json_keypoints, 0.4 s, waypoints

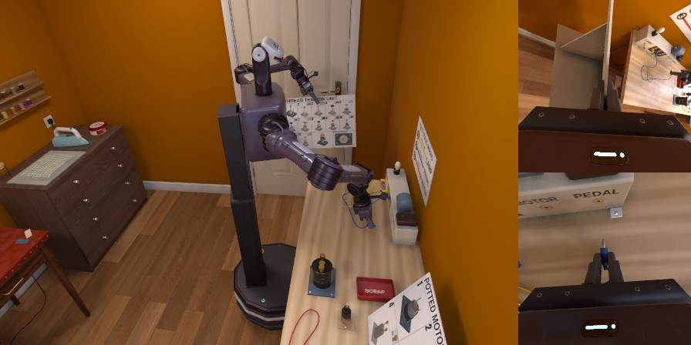R 441 -317 64, 30 -9 -95, -28 -96 0, 10. L 365 478 302, 47 -49 -74, -12 -86 50, 3. Base. Camera 29 -1349 1095, -2 83 -56, 99 -4 -11
{"right": {"points": [405.8, -306.2, 178.1, 445.6, -302.3, 64.0, 437.2, -331.6, 64.1]}, "left": {"points": [309.4, 536.6, 390.5, 364.0, 468.0, 307.8, 366.6, 487.6, 296.4]}, "base": [0.0, 0.0, 0.000]}

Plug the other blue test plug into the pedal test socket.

{"right": {"points": [418.9, -309.9, 168.4, 457.5, -310.2, 54.3, 452.2, -329.9, 54.4]}, "left": {"points": [310.4, 537.3, 390.5, 365.1, 469.4, 307.4, 367.5, 486.6, 297.3]}, "base": [0.1, 0.0, 0.000]}
